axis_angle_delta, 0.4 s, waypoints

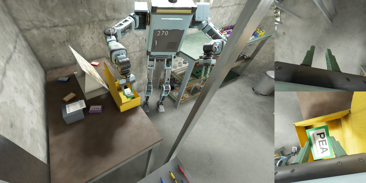R 589 -345 99, 20 11 -97, 45 -89 -1, 54. L 463 238 152, 53 -8 -84, -82 -30 -48, 32. Base. Camera 1229 -308 719, -72 3 -69, 2 100 2

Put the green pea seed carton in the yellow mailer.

right position: 0.3 -0.5 -6.3; rotation: -0.01 -0.96 -0.29 0.1; gripper: 5.2
left position: 0.0 0.0 0.0
